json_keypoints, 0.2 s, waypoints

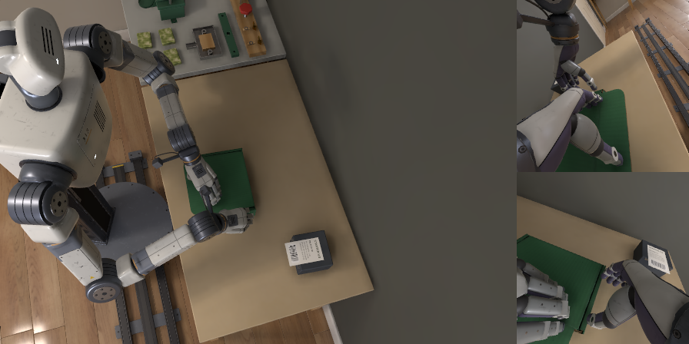R 499 -70 872, -13 30 -94, 96 27 -5, 72, tips 16 4 125, 22 92 125, 4 90 125, -12 91 122, -27 92 108. L 384 1 873, 1 -1 -100, -67 74 -2, 96, tips 15 12 123, 21 -106 124, 4 -106 125, -12 -107 122, -28 -102 104. Base. Camera 523 -508 2268, 3 40 -92, 99 10 8
{"right": {"points": [514.6, -106.9, 985.2, 454.5, -83.0, 874.2, 542.7, -57.9, 869.8], "thumb": [15.8, 4.2, 124.7], "index": [21.6, 92.1, 125.4], "middle": [3.6, 89.9, 125.3], "ring": [-12.1, 90.9, 122.0], "little": [-27.3, 91.8, 108.3]}, "left": {"points": [382.9, 2.6, 992.9, 345.7, 44.2, 871.8, 423.2, -42.1, 874.0], "thumb": [15.3, 12.4, 122.8], "index": [21.2, -105.8, 124.2], "middle": [4.3, -106.0, 125.3], "ring": [-12.2, -107.4, 121.5], "little": [-27.5, -101.8, 103.6]}, "base": [0.0, 0.0, 0.000]}

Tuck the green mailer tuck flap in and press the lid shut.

{"right": {"points": [537.6, -96.9, 1003.9, 471.9, -89.6, 891.3, 565.4, -46.1, 886.8], "thumb": [15.1, -2.5, 124.7], "index": [20.9, 96.0, 125.0], "middle": [3.6, 96.2, 125.2], "ring": [-12.1, 96.5, 122.0], "little": [-27.3, 96.1, 106.2]}, "left": {"points": [384.4, 2.5, 992.3, 347.2, 44.1, 871.3, 424.6, -42.0, 873.3], "thumb": [15.1, 11.2, 122.7], "index": [21.2, -106.4, 124.3], "middle": [3.6, -106.9, 124.8], "ring": [-12.6, -107.8, 121.3], "little": [-28.3, -104.8, 101.6]}, "base": [0.0, -0.2, 0.000]}
